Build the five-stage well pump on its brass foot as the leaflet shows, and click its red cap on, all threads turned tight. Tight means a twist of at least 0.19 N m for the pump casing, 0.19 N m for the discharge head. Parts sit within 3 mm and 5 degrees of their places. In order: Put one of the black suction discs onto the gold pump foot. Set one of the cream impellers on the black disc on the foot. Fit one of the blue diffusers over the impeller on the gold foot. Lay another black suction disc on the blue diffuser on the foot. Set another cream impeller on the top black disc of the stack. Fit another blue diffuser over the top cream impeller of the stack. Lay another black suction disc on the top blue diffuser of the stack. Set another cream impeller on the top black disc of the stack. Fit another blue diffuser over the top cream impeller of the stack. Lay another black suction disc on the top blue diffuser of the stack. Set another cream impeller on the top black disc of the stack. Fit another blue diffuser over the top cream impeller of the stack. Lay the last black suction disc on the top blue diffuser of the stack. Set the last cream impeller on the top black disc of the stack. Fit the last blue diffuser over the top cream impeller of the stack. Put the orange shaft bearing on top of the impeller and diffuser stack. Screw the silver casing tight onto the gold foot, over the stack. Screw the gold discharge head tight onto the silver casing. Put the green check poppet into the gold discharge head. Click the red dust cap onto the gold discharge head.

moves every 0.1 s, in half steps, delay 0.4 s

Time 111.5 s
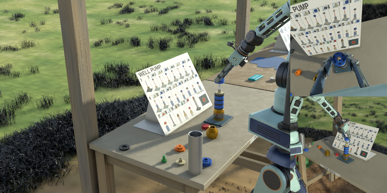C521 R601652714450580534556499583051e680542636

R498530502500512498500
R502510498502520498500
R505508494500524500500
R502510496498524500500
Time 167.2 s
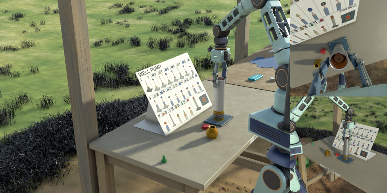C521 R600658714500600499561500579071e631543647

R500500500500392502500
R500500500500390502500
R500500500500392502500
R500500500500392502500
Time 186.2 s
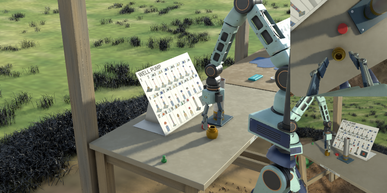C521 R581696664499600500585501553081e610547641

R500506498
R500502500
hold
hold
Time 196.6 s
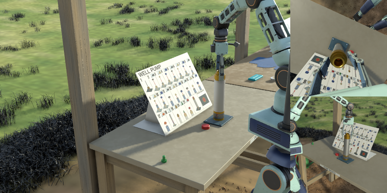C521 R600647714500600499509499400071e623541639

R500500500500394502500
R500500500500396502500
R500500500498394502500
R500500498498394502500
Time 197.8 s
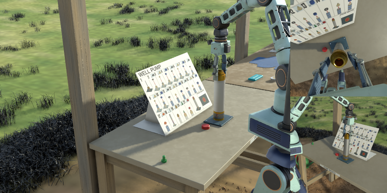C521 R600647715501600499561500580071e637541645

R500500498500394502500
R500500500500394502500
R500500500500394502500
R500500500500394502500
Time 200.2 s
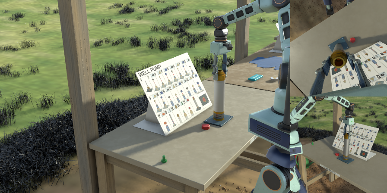C521 R600647715501600500421501439058e657549655

R498500498500608498500
R498500498500612498500
R498500498498610498500e475490489
R500500498498610496500
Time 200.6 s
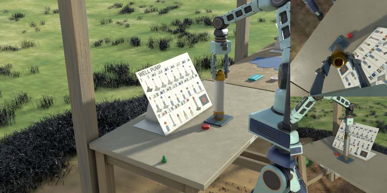C521 R600647715501600499402501478058e655548654

R500500498498610496500
R500500498498608496500
R500500498496610496500
R500500498496608498500
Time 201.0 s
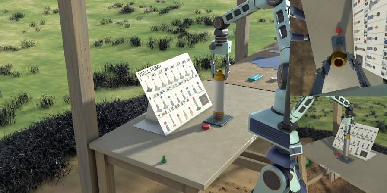C521 R600647715500600500418500557058e649544650

R500500498496610498500
R500500498496610498500
R500500498496610498500
R500500496498608500500
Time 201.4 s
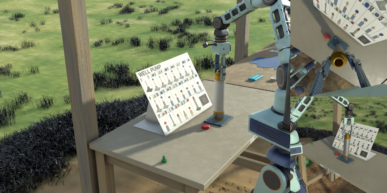C521 R600647715500600501486499599058e643542647

R500500496498608500500e486498496
R500500496498606500500
R500500496498606500500
R500500496498606498500
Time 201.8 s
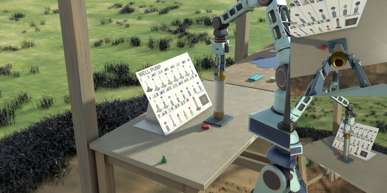C521 R600647715501600500564499577058e637541645

R500500496498610498500
R500500496498610498500
R500498496500610498500
R498498496500608498500
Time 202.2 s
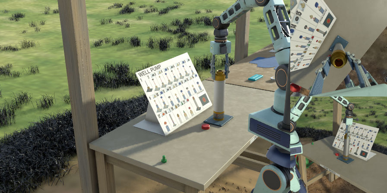C521 R600647715500600500600500507058e634541643

R498498498498610498500
R498498498498610498500
R498498498498610498500
R498498498498608498500
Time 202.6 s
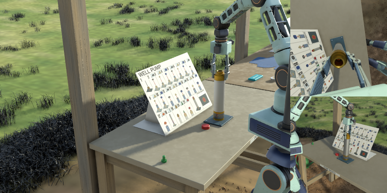C521 R600648715500600500573500431058e629540641

R498498498498608498500e482506496
R498498500498610498500
R500498500500608500500
R500498500500608500500
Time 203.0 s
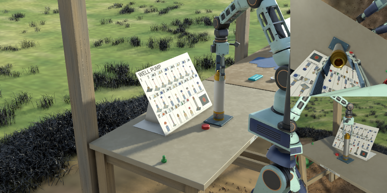C521 R600648715500600500489500401058e622540639

R500496500500600500500
R500496500500562498500
R500496500500524498500
hold
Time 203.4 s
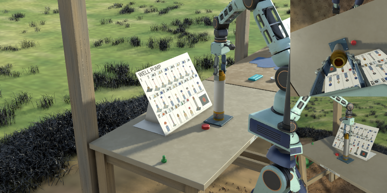C521 R600648714501600499426500433058e619541638

hold
hold
hold
hold
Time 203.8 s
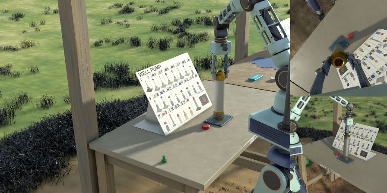C521 R600648714500600499406500466058e616542637

R500494500
hold
hold
R500494500502498500512
hold
R500494500500500498500
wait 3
R500502500500492502500
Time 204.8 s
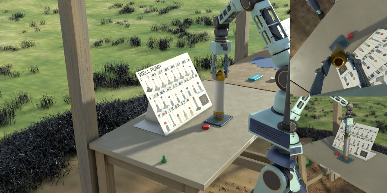C521 R600647714500600500406500465065e616542637

R500504500500478502500
R502504498500452502500
R500502498500420500500
R500500500500398500500
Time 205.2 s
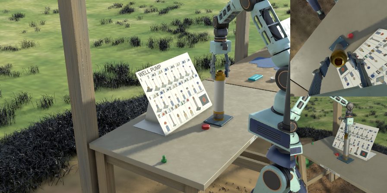C521 R600647714501600499406501465070e616542637

R500500502500392502500
R500500500498394502500
R500500500500394502500
R500500500500390502500
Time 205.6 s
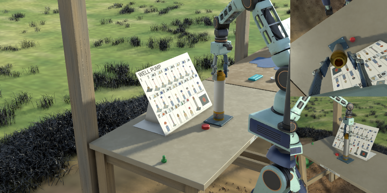C521 R600648714500600499425500434070e618542638

R500500498500392502500
R500500500500392502500
R500500500500392502500
R500500500500392502500
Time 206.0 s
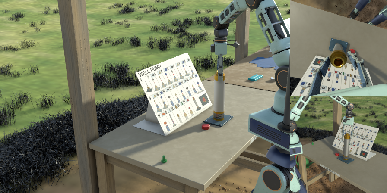C521 R600648714500600499496499400070e623541639

R500500500500392502500e527500513
R500500500500394502500
R500500500500394502500
R500500498500394500500
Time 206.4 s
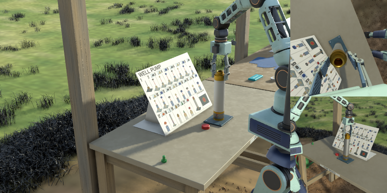C521 R600648714500600499570499429070e628541641

R500500500500392500500
R500500500500390502500
R500500500500394502500
R500500500500394502500
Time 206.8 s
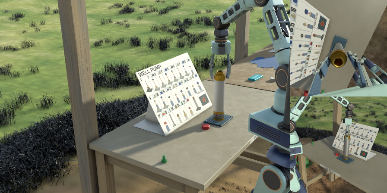C521 R600648714500600499599500512070e634541644

R500500500500394502500
R500500500500394502500
R500500500500392502500
R500500500500392502500
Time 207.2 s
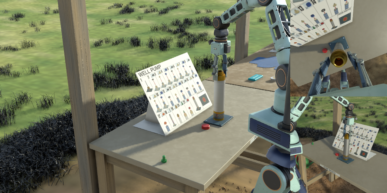C521 R600647714500600499566500575070e637541645

R500502500500394502500
R500500498500392502500e530510516
R500500500500394502500
R500500500500392502500
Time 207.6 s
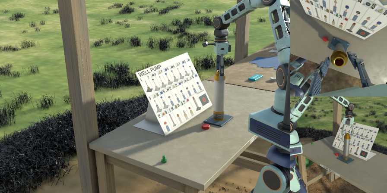C521 R600647714500600499491501600070e642542647

R500500500500394502500
R500500500502392502500
R500500500502394502500
R500500498500416502500
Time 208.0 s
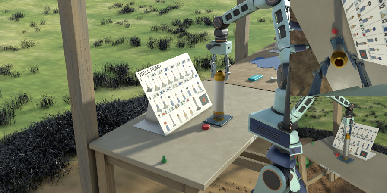C521 R600648714500600499421501561070e648544651

R500500500500462502500
hold
R498500500500500500500
hold
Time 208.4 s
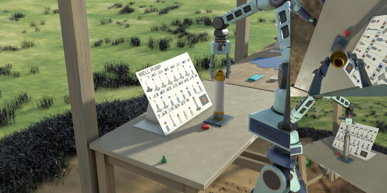C521 R600647714501600500401501484070e654547653

R500500500500500500478
hold
hold
hold
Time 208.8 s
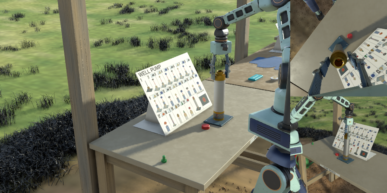C521 R600647714500600499405500468070e655548654

hold
hold
R498502500500526500500
R498502500498568500500
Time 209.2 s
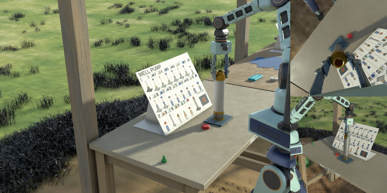C521 R600647714500600499405500468058e655548654

R498502500498596498500
R498502500500606498500
R500502500500610496500
R500502500498610496500
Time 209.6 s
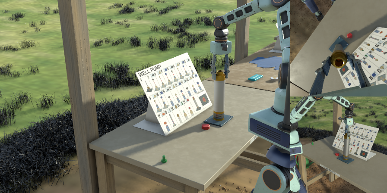C521 R600647714500600499403500475058e655547654

R502500500498608496500e477494491
R502500498496606496500
R502500498496608496500
R502500498496606496500
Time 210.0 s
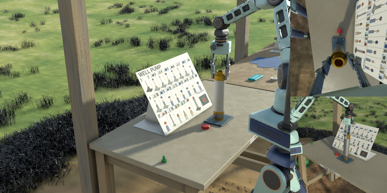C521 R600648714499600500413500550058e649544650

R504500498494608495500
R504500496494606497500
R504500496496606498500
R505500494496610498500
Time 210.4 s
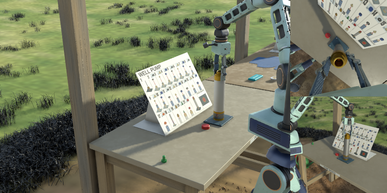C521 R600648715499600501477499597058e644542647

R503500494496610500500
R503500494496606500500
R503500494496608500500
R503500494496610500500
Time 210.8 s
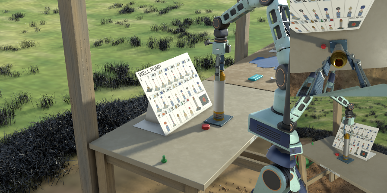C521 R600648715500600501554499584058e638541645

R501500492498606500500
R501500492498608500500e485500494
R499500494498608498500e486502496
R499500494498608498500
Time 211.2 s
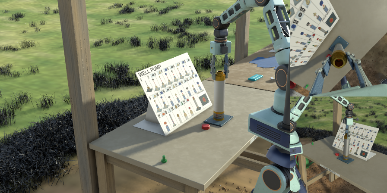C521 R600648715500600500599500517058e633541643

R499500494498608498500
R496498496498606498500
R496498496498608498500
R496498496498610500500
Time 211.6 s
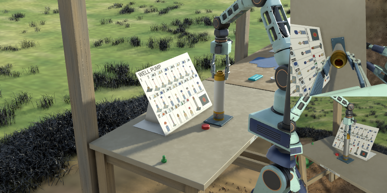C521 R600648715500600500580500440058e629540642

R496498498498610500500
R496498498498606500500
R496498500498598500500
R498498500498582500500
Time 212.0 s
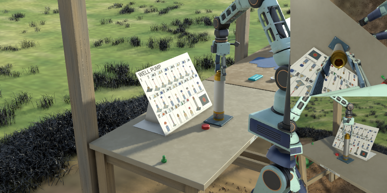C521 R601648715500600500512500401058e625540639

R498498502498564500500
R498498502500548500500
R500498500500532500500
hold
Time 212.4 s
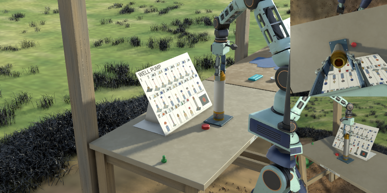C521 R600648714500600500437500422058e620541638

hold
hold
hold
R500500498
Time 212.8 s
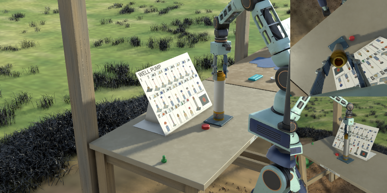C521 R600648714500600499414500450057e617542637

hold
hold
R500502498500504500518
hold
R500500500
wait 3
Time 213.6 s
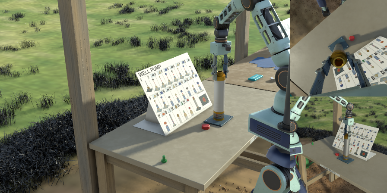C521 R600648714500600499413500450062e617542637

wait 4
R500502500
hold
hold
hold
R498478500500484500500
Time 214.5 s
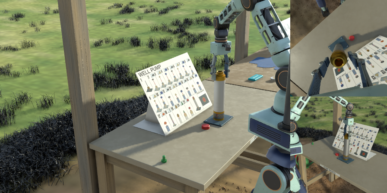C521 R600648714500600499413500451075e617542637

R494454495500470500500
R487440486500472500500
R479440475500480500500
R470450464500484498500
R461462451500484500500
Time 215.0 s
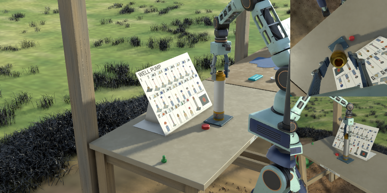C521 R600647714500600499415500447075e618541637

R449480438498480500500
R440492425498476500500
R435506420500472500500
R437516420500470500460
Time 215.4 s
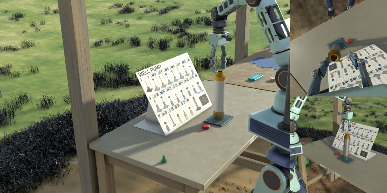C521 R596634709501600500426500433075e620537630

R438526424500470500500
R436532424498468500500
R438534422498466500500
R438538422500466500500
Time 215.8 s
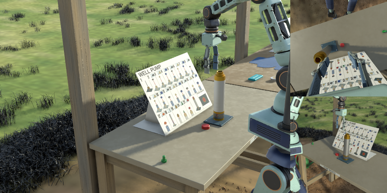C521 R583632694501600500439500421075e621533621

R440542425500466500500
R442544427500466502500
R444544429498466502500
R444546427498464500500
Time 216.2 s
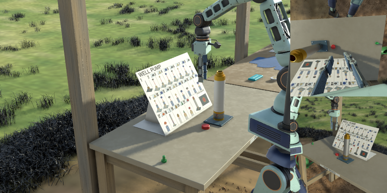C521 R570638677501600500460501409036e619532616

R444548427500464500500
R444550427500464502500
R446550429500466502500e464518502
R444554429500466502500
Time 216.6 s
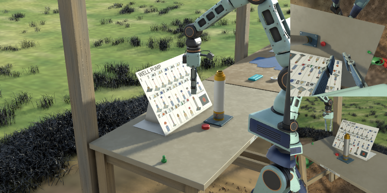C521 R557648661501600500485501401035e614534614

R444554431500468502500
R446556429498468500500
R449556432498470500500
R449556434500472502500
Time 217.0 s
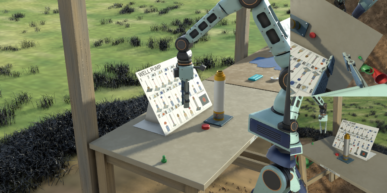C521 R543660643501600501515501401035e603538613

R451558432500474502500
R451558434500474502500
R455558438500478502500
R462552445500482502500
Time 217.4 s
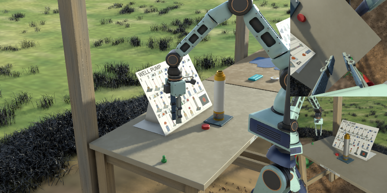C521 R532671630502600501536500407035e594544612

R473542457500486502500
R480532467500490502500
R490518483
hold
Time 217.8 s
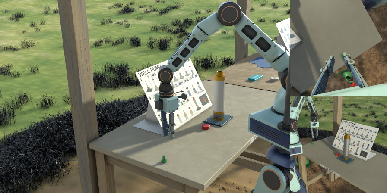C521 R520685614501600501554500416035e581555607

R502500500498500500500
hold
R500500502500500500500
R500504500
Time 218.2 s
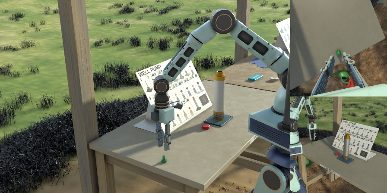C521 R517691609500600501559501419035e577559605

R500524502
R498544502
R498546502
R500536500
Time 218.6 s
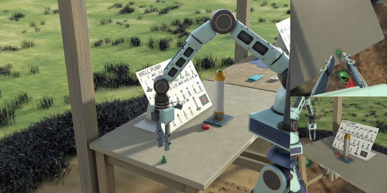C521 R517691609501600500559500419035e577559605

R500524500
R500514500
hold
R500502500
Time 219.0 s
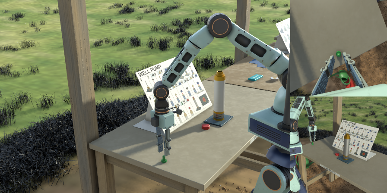C521 R516698609501600501559500419035e574563605

R500500500500500500465
hold
hold
hold
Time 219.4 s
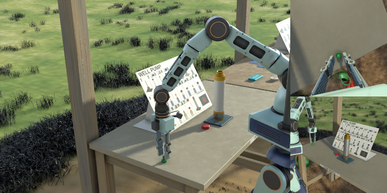C521 R516702609501600501559500419035e573566605

hold
hold
hold
hold
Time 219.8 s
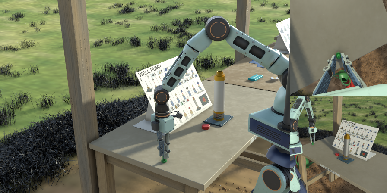C521 R516702609501600501559500419015e573566605

R505480509e513486512
R512460517e524470517
R523446529
R532442538
